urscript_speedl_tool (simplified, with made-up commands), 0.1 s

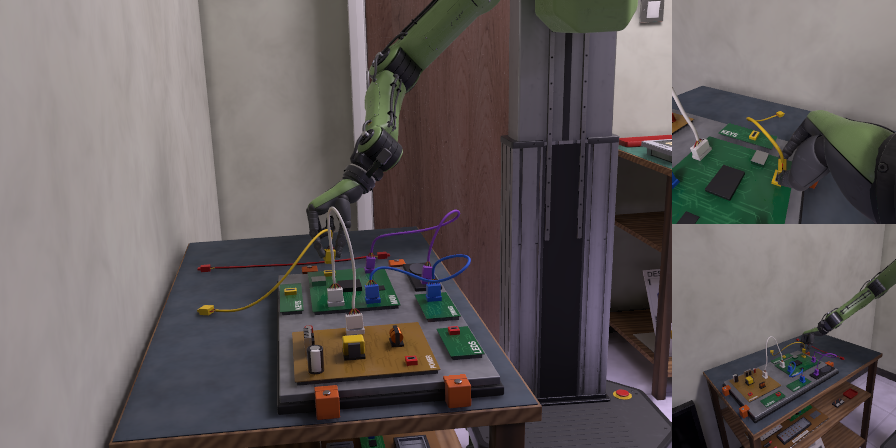R -34 409 1285, -1 90 -44, -100 -4 -6, 5, tips 7 33 124, 16 61 126, 6 45 63, -10 43 56. Base. Camera 1271, -1 27 96, 100 5 0

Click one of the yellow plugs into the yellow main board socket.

speedl(in_tool([-0.005, 0.000, 0.018, -0.03, 0.23, 0.48]), a=5)
rq_move(255)
set_thumb([-0.010, 0.040, -0.020])
set_index([0.010, -0.040, -0.020])
set_middle([0.000, 0.000, 0.000])
set_ring([0.000, 0.000, 0.000])
set_base([0.000, 0.000, 0.00])
